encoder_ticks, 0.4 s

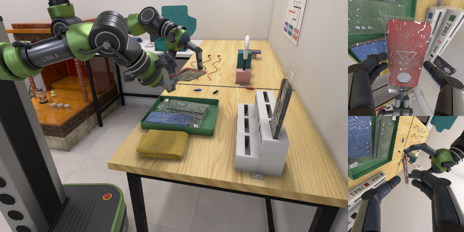R joints 1 -7 110 20 -70 -81, 540 -77 1002, 45 82 -34, -29 50 82, 22, tips 0 -20 145, 12 20 146, -12 19 146. L joints -10 1 100 41 -39 158, 587 21 975, 29 -50 -82, 84 -27 47, 76, tips 0 46 145, 12 -47 147, -12 -47 147. Torso joints 730. Base. Camera 568 -723 1203, -4 88 -47, 100 2 -4
2057,1972,3300,2272,1247,1126,22,0,-20,145,12,20,146,-12,19,146,1931,2057,3188,2512,1602,3851,76,0,46,145,12,-47,147,-12,-47,147,730,0,0,2048

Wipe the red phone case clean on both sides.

2040,1979,3286,2263,1261,1140,11,0,-14,145,12,14,146,-12,13,146,1931,2057,3189,2512,1602,3851,61,0,39,145,12,-42,147,-12,-42,147,730,0,0,2048
